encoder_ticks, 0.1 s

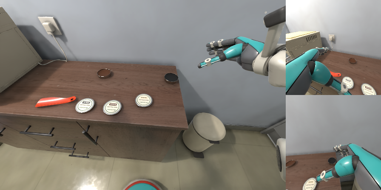R joints 53 42 -9 139 50 -91 95, 360 -112 1068, 43 74 -52, 89 -44 12, 63, tips 10 -8 81, 14 69 82, 3 70 83, -8 70 80, -19 69 68. L joints -8 65 81 132 84 -94 76, 256 308 1097, 63 -48 -62, -68 -72 -14, 63, tips 9 25 70, 14 -87 72, 3 -88 71, -8 -88 68, -20 -83 54. Torso joints 297. Camera 127 8 1185, 66 6 -75, 9 -100 0
2656,2527,1951,3626,2618,1013,3131,63,10,-8,81,14,69,82,3,70,83,-8,70,80,-19,69,68,1961,2783,2969,3553,3006,983,2918,63,9,25,70,14,-87,72,3,-88,71,-8,-88,68,-20,-83,54,297

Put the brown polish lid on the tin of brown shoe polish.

2658,2525,1950,3628,2616,1011,3133,63,10,-8,81,14,69,82,3,70,83,-8,70,80,-19,69,68,1972,2777,2963,3554,3003,977,2914,63,9,25,70,14,-89,70,3,-88,71,-8,-88,68,-20,-83,54,293
